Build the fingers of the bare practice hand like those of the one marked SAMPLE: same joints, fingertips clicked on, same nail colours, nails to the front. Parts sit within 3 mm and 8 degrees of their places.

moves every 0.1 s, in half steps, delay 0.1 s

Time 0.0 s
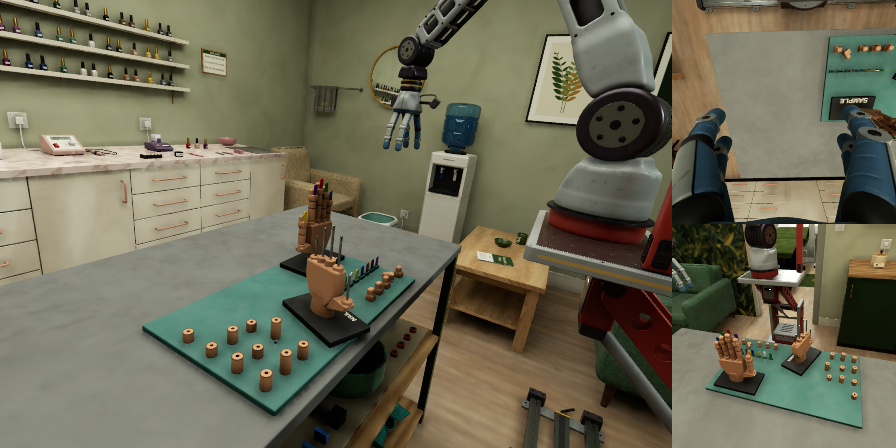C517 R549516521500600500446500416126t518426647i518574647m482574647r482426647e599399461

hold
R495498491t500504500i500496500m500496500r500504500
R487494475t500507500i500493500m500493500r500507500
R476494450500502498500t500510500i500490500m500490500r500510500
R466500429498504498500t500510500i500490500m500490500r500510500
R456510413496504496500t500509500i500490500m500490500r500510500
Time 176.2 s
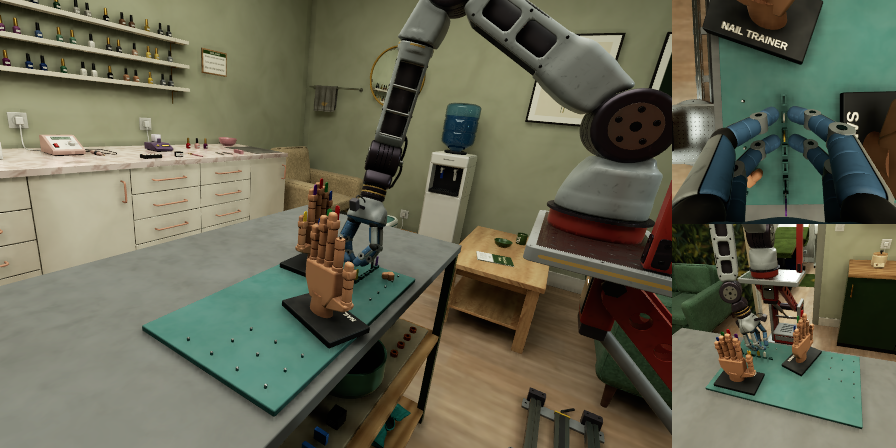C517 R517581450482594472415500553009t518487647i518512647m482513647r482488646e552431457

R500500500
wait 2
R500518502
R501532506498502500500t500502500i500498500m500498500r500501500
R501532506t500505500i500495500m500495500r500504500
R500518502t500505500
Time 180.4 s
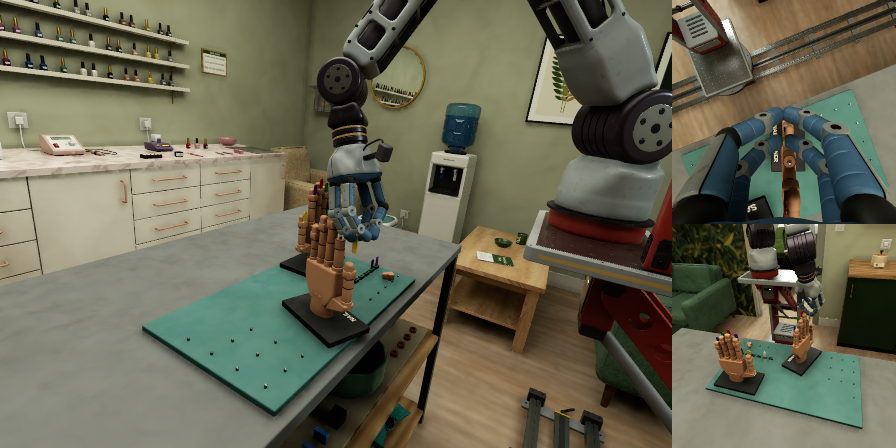C517 R513547395521594473421500439000t518493646i518506646m482507646r482492646e559413416

R500508500
R500504500
Ri500497499
hold
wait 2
R504502500496506504500
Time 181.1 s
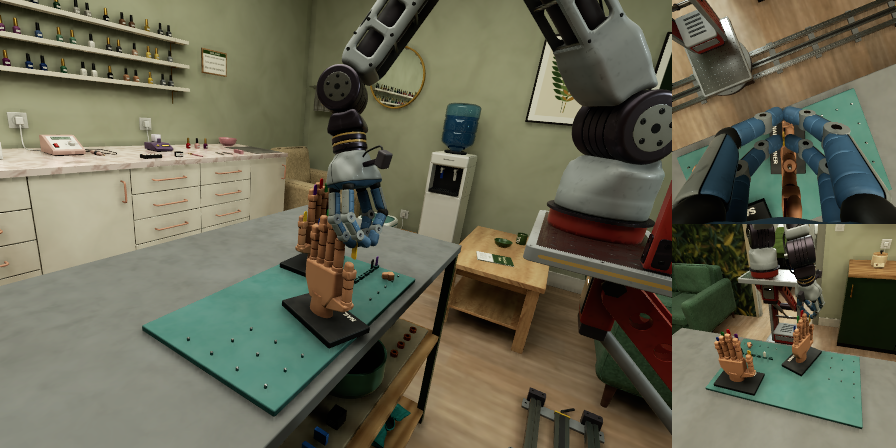C517 R513549395521594472420500439000t518493646i518506646m482507646r482492646e558415416

R508506501495508509500
R506510501495506507500
R500514500
R498516498t500503499
R498512498
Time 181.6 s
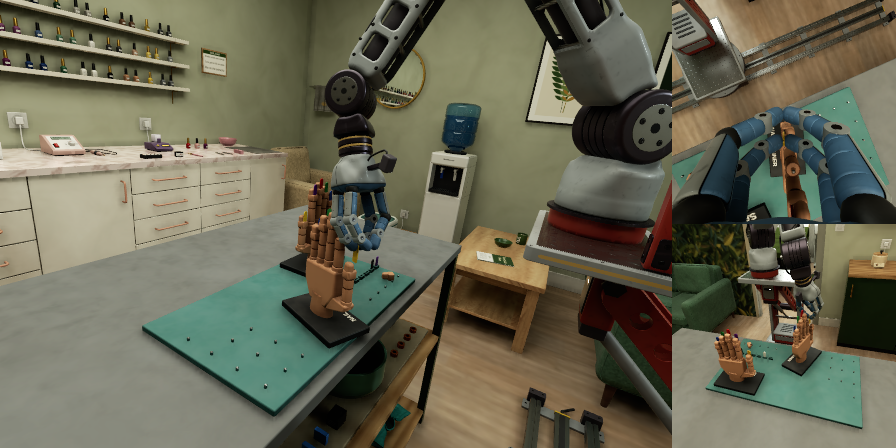C517 R514551395516594469418495443000t518493646i518506646m482507646r482492646e558414417

hold
hold
hold
R500506500
R500510500
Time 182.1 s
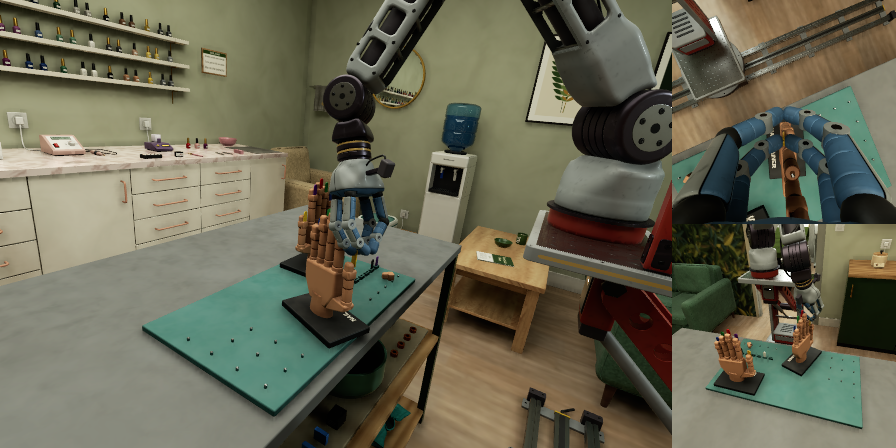C517 R514552394516594469418495443000t518493646i518506646m482507646r482492646e557416417

R498514500504500498500
R498512498505500495500
R498510498
R500504500502500498500t500502499
hold
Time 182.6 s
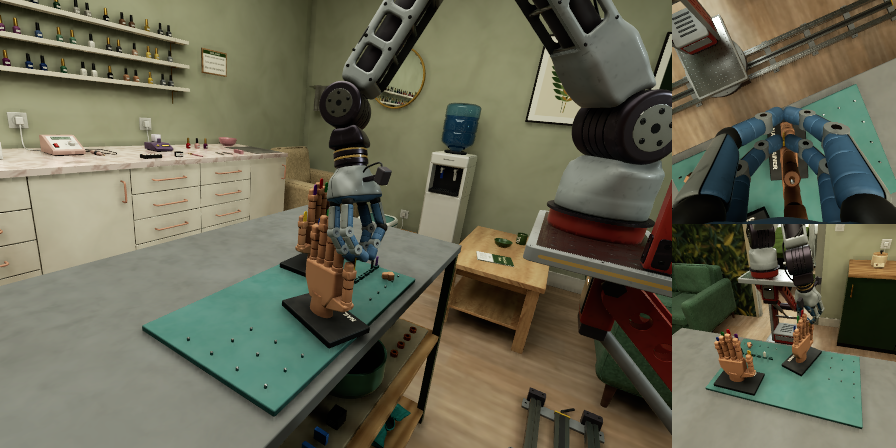C517 R514555395518594471418499443000t518493646i518506646m482507646r482492646e555418416

hold
hold
Rt500501500i500498499m500497499r500503499
Rt500496500i500503500m500502499r500499500
Rt500491500i500509500m500508500r500494500
Rt500490500i500511500m500509500r500492500
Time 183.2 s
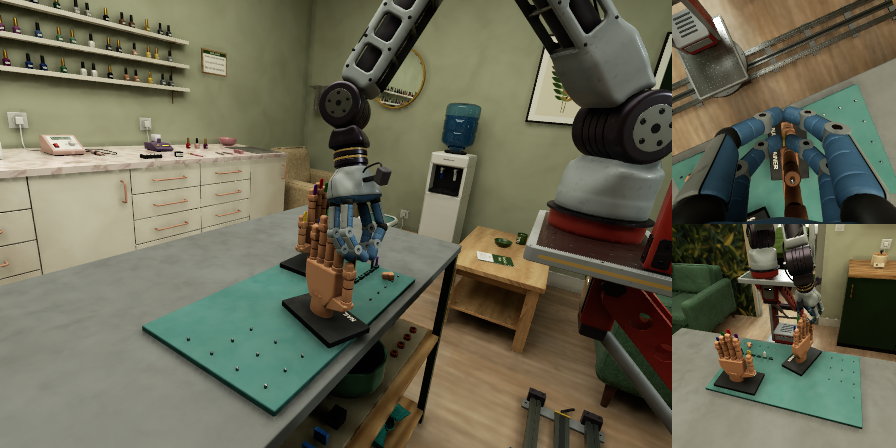C517 R514555394519594471418499443000t518491646i518507646m482508646r482491646e555418416

Rt500493501i500509501m500508501
hold
hold
hold
R500490500t500501500i500499500
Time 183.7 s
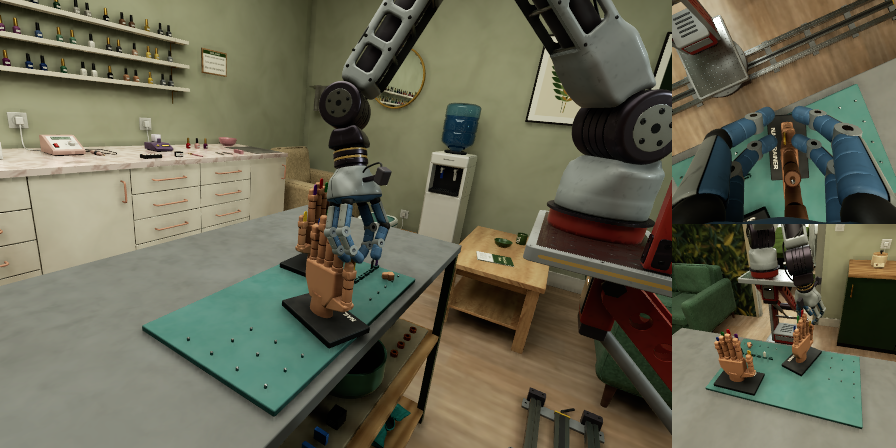C517 R514555394519594471418499443019t518482647i518517647m482516647r482484646e555418416

R500472500
R502446504500502500500
R505422511500504500500
R511420525500514500500t500497500i500504500m500504500r500496500
R515436541500526498500t500496500
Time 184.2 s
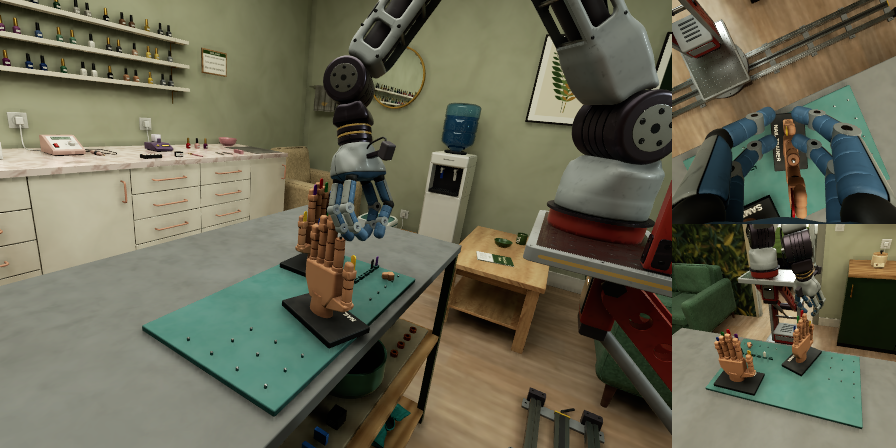C517 R514543396518594471417499444017t518483647i518516647m482517647r482483646e561412417

R518464550500534498500
R518488548500538498500
R517506544500538500500
R515514541500538500500
R515518539502538500500
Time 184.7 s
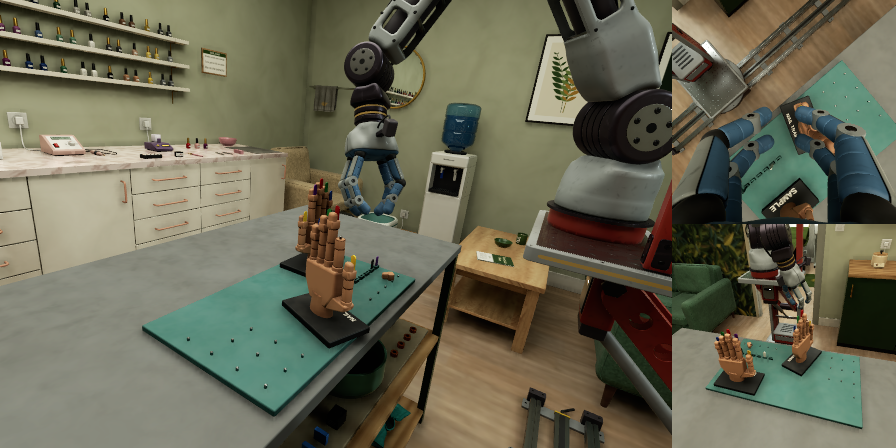C517 R519538408508594466403499475025t518479647i518520647m482520647r482480646e571404425

R512522537502540500500
R512524537502540500500
R510524537500540500500
R510524535500538500500
R510526535502538500500
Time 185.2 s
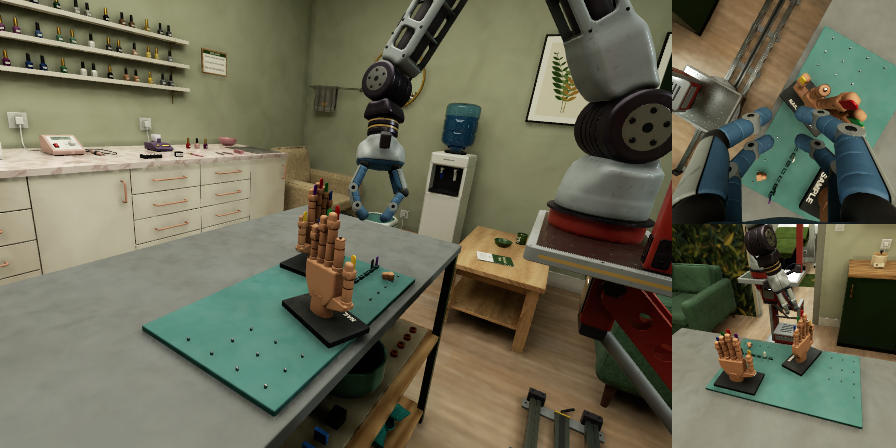C517 R521544418496594466401499510025t518479647i518520647m482520647r482480646e572404431

R510526533502538500500
R510526533500540500500
R512526535500540500500
R510526535502538500500
R512524533502538498500
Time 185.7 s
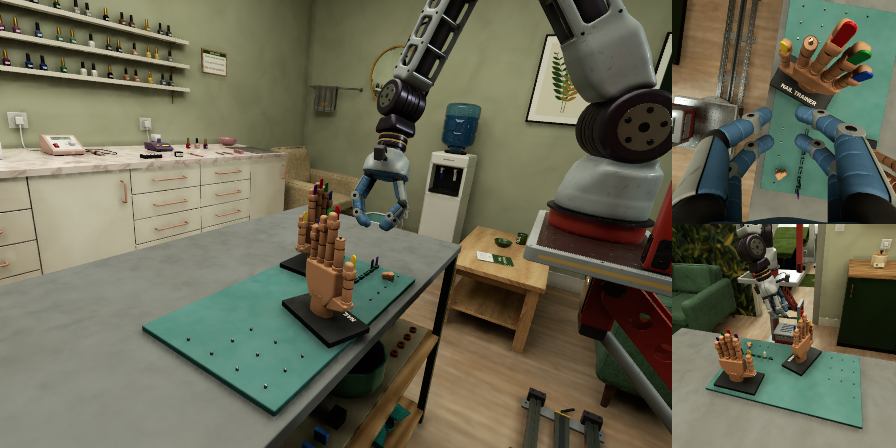C517 R523550427485594470410500543025t518479647i518520647m482520647r482480646e571405436

R510524535500538498500
R512526535500538500500
R510526537502538500500
R512526537502540500500
R513526539500540500500
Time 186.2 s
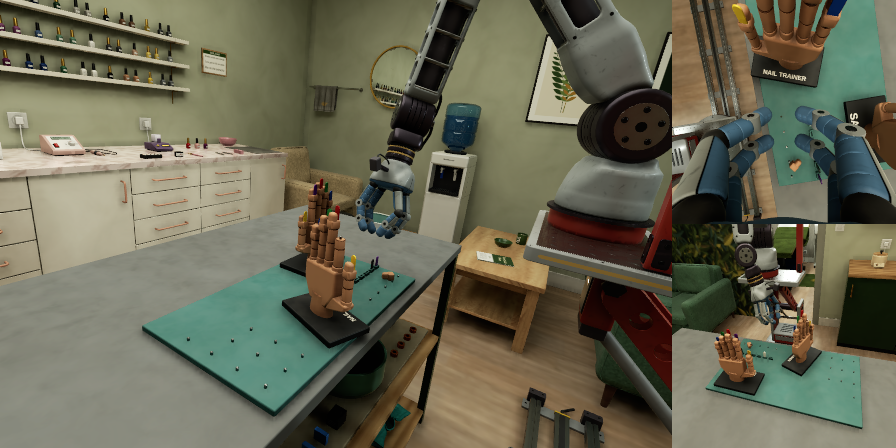C517 R526557436477594476429500571025t518479647i518520647m482520647r482480646e569408441

R515530539500540500500
R515532541502538500500
R515534545502538500500
R517538546502540500500
R518548550500540500500
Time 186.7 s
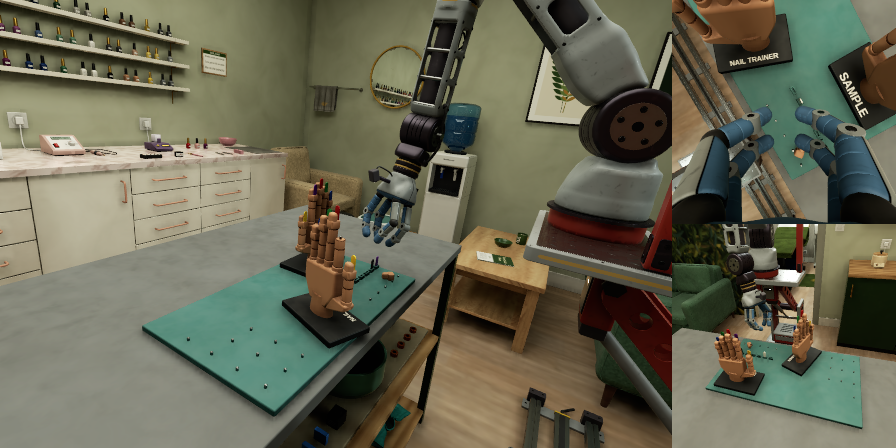C517 R529565447470594486457500590025t518479647i518520647m482521647r482480646e565413449

R519558556500538500500
R519564556502532500500
R517566546502522500500
R512558533
R508544519
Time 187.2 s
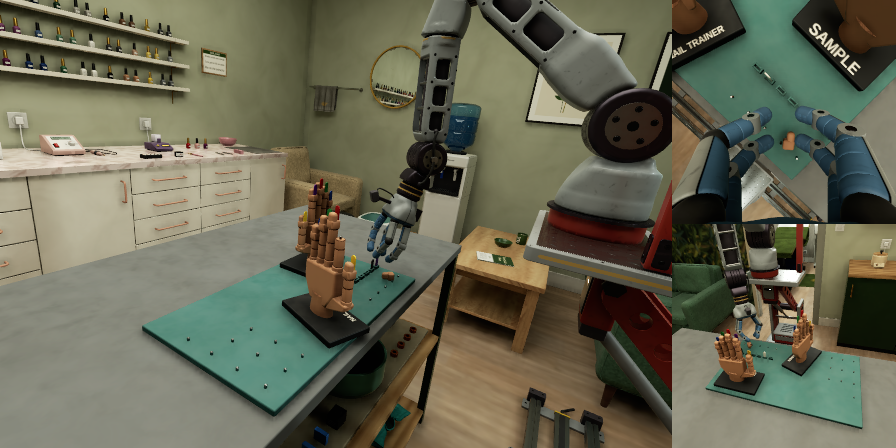C517 R533580459468594493479500598025t518479647i518520647m482521647r482480646e559424459

R503528508
R500518502
hold
R500504500
hold
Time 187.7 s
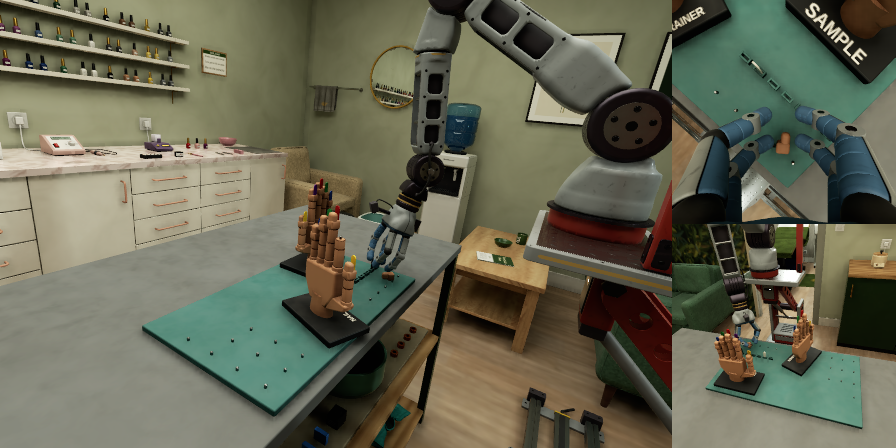C517 R534585460468594493479500598025t518479647i518520647m482521647r482480646e556431464

hold
hold
hold
R500524502500502498500t500501500i500499500m500499500r500501500
R500546504500504498500
R500544502
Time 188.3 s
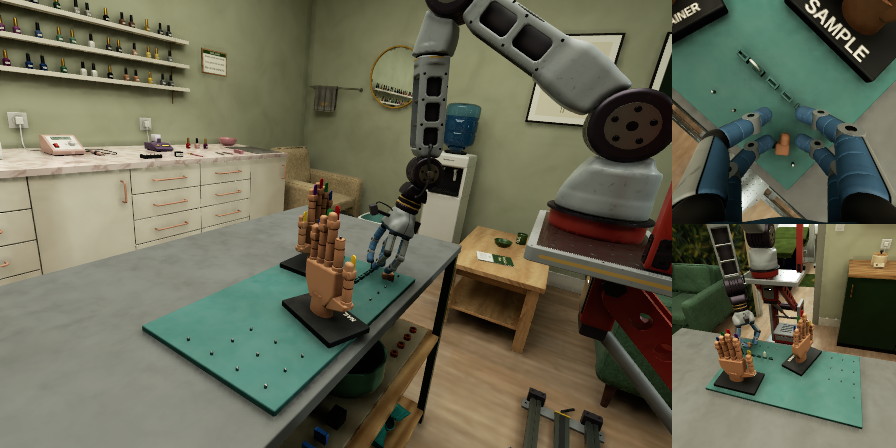C517 R534590461469595494480500598024t518480647i518520647m482520647r482480646e553436466

R502522500
R500506500
hold
R500500500
Rt500502500i500498500m500498500r500501500
Rt500505500i500495500m500495500r500504500
Rt500505500i500495500m500494500
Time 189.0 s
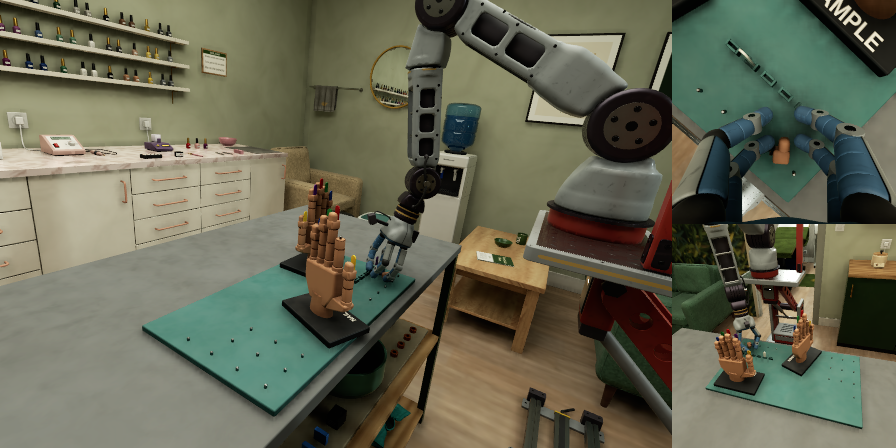C517 R534593461468595494481500598022t518481647i518519647m482519647r482481646e552439467

Rt500505500i500495500m500494500r500504500
Ri500496500r500504500
Rt500502499i500497499m500496499
Rt500504498i500494497m500493497r500506498
Rt500501500i500499500m500499500r500503500
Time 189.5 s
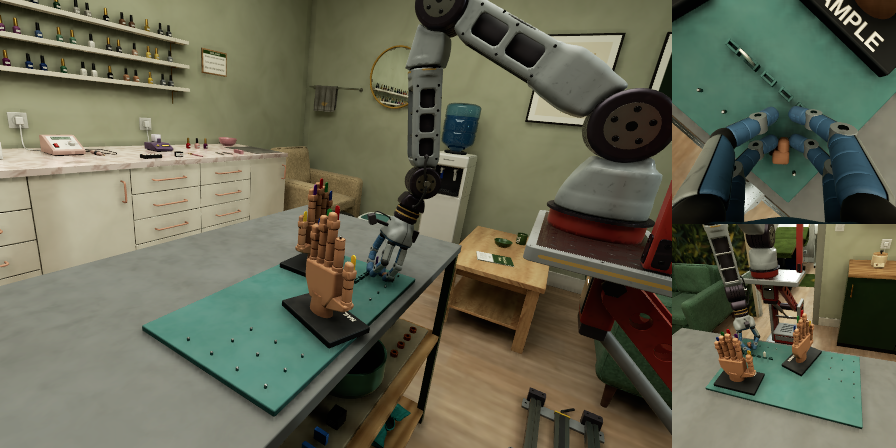C517 R534593461469595494481500598009t518488646i518512646m482513647r482485647e552439467

Rm500499500r500503500
Rr500503500
Rr500504500
Rr500504499
R500496500m500498499
R500490500r500504499
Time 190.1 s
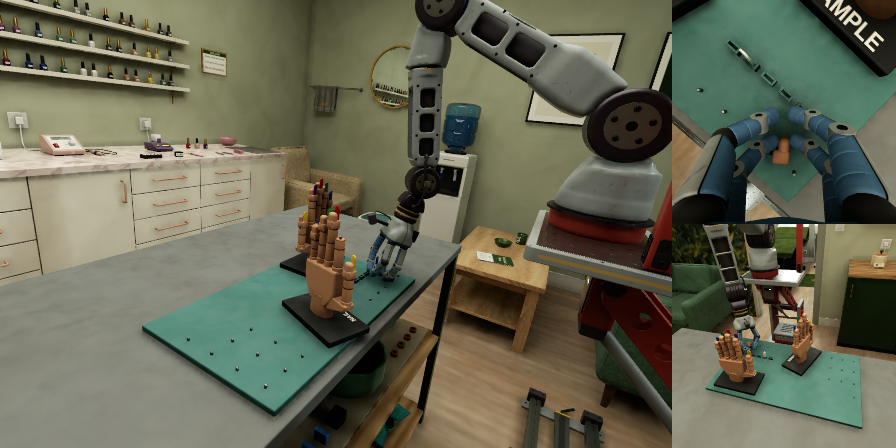C517 R534593461469595494481500598008t518488646i518512647m482514647r482486647e552438466

R500480498m500497499r500505499
R497470494498498500500
R492468485495496507500
R489472473491492513500m500496498r500504498
R486478463488488519500
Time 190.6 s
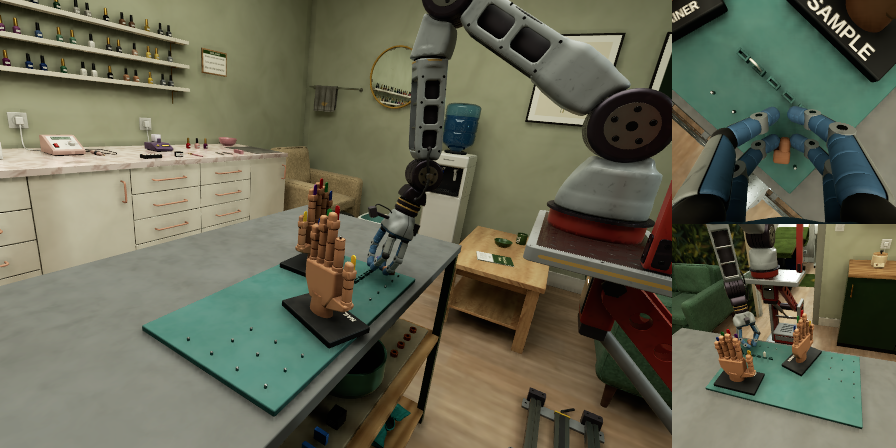C517 R533587459466594491479501598008t518488646i518512647m482514647r482487647e555433465

R485484459485484524500m500495498r500504498
R485490461483482528500
R490494463483482528500m500494498
R490496467483482528500
R490498469483482528500r500505498
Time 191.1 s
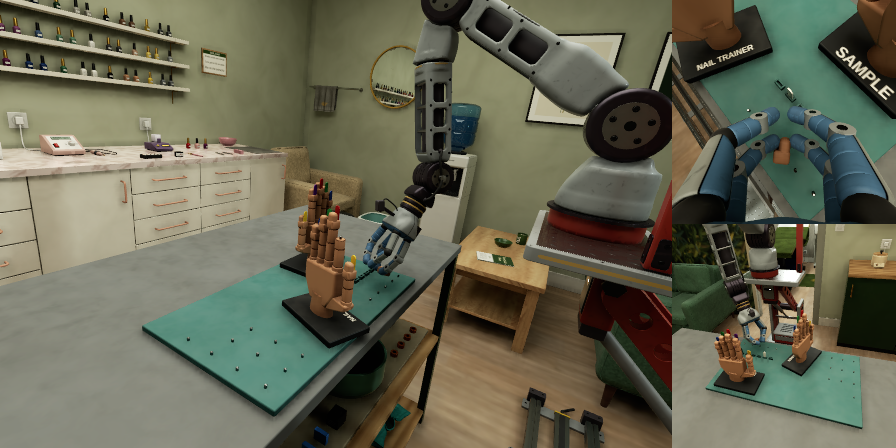C517 R529583448450582474464508593008t518488646i518512647m482514647r482487647e555438471

R491498471483482528500m500494498
R491498471483482528500
R491500471483482528500m500493498
R489502473483482528500
R491502473483482528500
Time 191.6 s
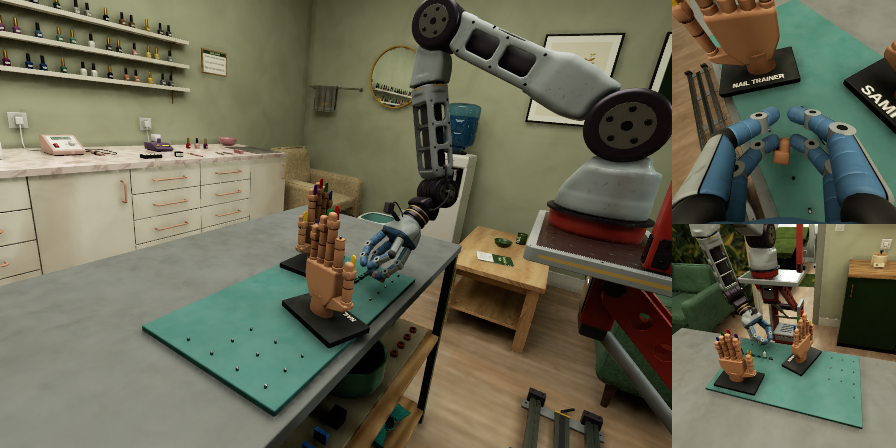C517 R527582440438563454448510585008t518488646i518512647m482513647r482487647e553450480

R491502473483482528500
R491502471483482528500r500506497
R486502469483482528500m500493498
R486504467483482528500
R486504465483482528500
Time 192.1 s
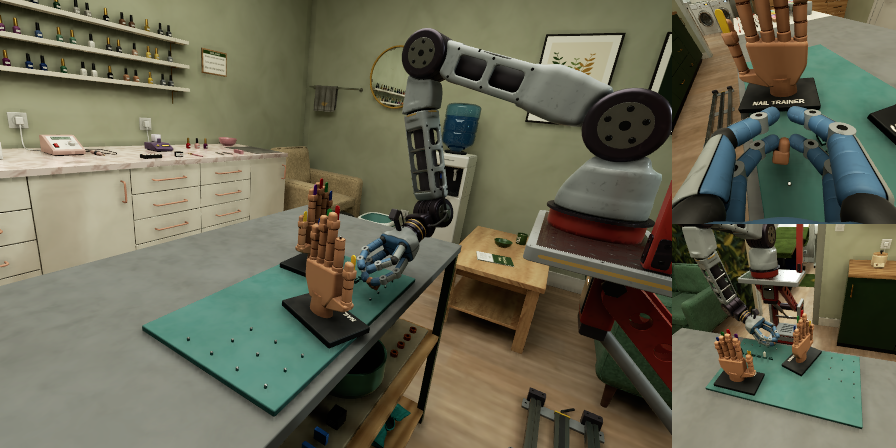C517 R524582432434540436433507574008t518488646i518512647m482513647r482487646e551466484

R486504463483484528500
R486504463485486524500r500507498
R486506467488488518500
R489504473493492511500
R492504479497496506500m500493497
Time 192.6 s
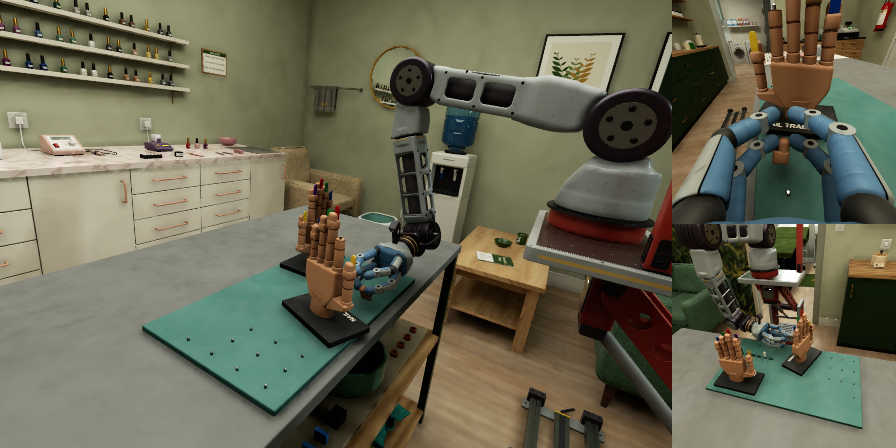C517 R521582423438518424423502564008t518488646i518512647m482513647r482487647e545479481

R494504487r500508498
hold
R498502498
hold
Rr500508497
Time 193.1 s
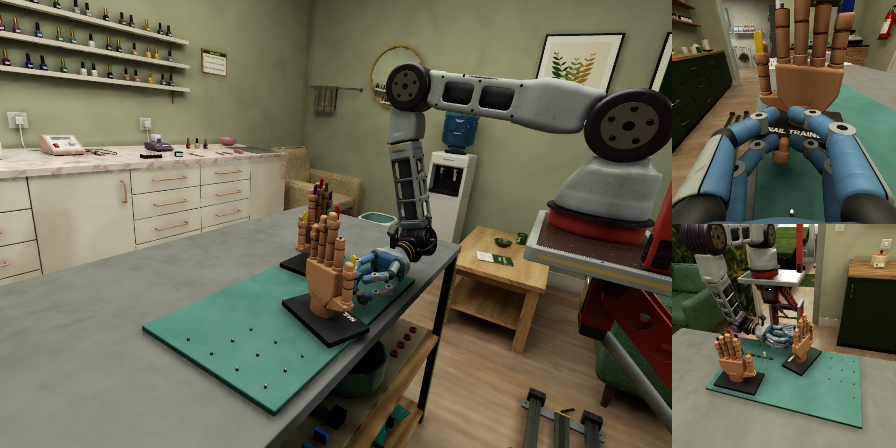C517 R520583421438516423422501563008t518488646i518512647m482513647r482487647e544480479

hold
hold
R500510500
R500518500m500492497r500508497
R500522500
R500516500r500509496
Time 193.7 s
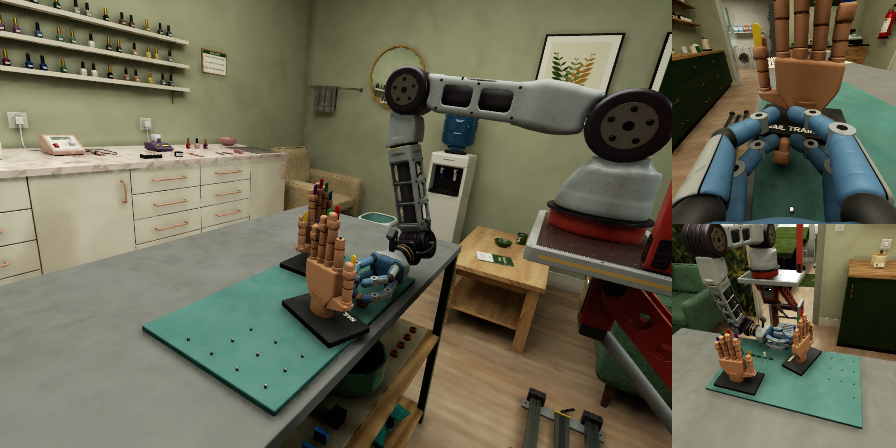C517 R520586421438516423422501563008t518488646i518512647m482513647r482487647e543483479

R504508504
R511502507
R513502509
R513502507
R515502506m500491497
